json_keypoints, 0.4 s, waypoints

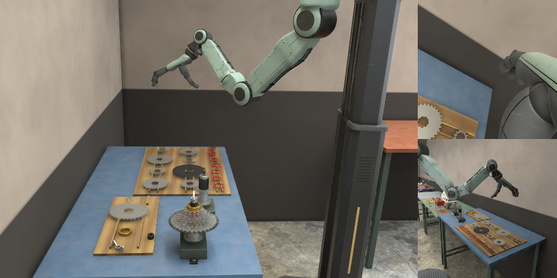R 630 -338 348, 0 0 -100, 100 0 0, 115, tips 19 -44 126, 27 155 126, 5 156 127, -16 156 123. Base. Camera 298 1452 678, 9 -95 -30, -99 -10 2
{"arm": {"points": [629.8, -337.9, 467.8, 562.2, -337.8, 347.8, 697.4, -337.9, 347.8], "thumb": [19.0, -44.0, 125.9], "index": [27.3, 155.3, 125.8], "middle": [4.9, 156.1, 127.0], "ring": [-16.4, 155.6, 122.8]}, "base": [0.0, 0.0, 0.000]}

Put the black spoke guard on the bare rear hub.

{"arm": {"points": [611.4, -298.4, 456.5, 543.8, -297.2, 336.5, 679.0, -299.5, 336.5], "thumb": [19.0, -31.0, 137.2], "index": [27.2, 142.1, 138.2], "middle": [4.9, 142.4, 139.3], "ring": [-16.4, 145.6, 132.1]}}
